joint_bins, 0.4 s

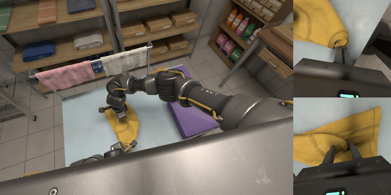R joints 57 -11 -94 54 -67 -24 44, 440 78 33, -2 8 -100, 96 28 1, 44. L joints 11 27 -81 116 -4 -85 10, 243 84 21, 26 -6 -96, -94 -25 -24, 5. Torso joints 928. Base. Head -12 60. Camera 115 -14 787, 49 -10 -87, -21 -98 0

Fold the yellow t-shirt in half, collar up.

125 123 125 115 133 131 121 103 128 128 128 128 128 128 128 0 128 128 128 128 128 128
